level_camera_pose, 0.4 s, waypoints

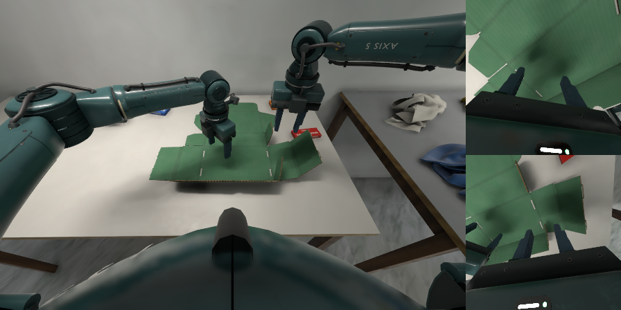R 150 319 385, 0 100 1, 99 0 -12, 42. L -44 418 400, 0 100 1, 65 0 -76, 73. Base. Head 0 49. Camera 475, 0 75 66, 100 0 0
R538580346500600501599500488042 L489604350500600501565500424073 B500500500 E500500

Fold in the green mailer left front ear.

R523591345499600501594500533077 L479595339502600502567500426037
